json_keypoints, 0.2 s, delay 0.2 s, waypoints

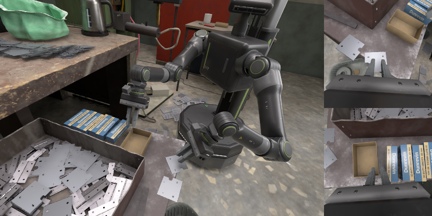R 682 149 77, 29 33 -90, 75 -66 0, 15. L 548 356 37, 55 -21 -81, -26 -96 7, 18. Camera 823 666 538, -39 -72 -58, -90 42 9
{"right": {"points": [647.6, 109.6, 184.5, 668.8, 160.9, 76.7, 695.4, 137.6, 76.6]}, "left": {"points": [482.1, 381.2, 133.6, 543.4, 337.8, 38.2, 553.3, 373.8, 35.5]}}

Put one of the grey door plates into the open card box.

{"right": {"points": [647.7, 110.5, 184.9, 668.5, 161.2, 76.7, 695.1, 137.8, 76.6]}, "left": {"points": [443.6, 415.4, 148.4, 494.1, 342.6, 64.5, 512.4, 381.1, 53.7]}}
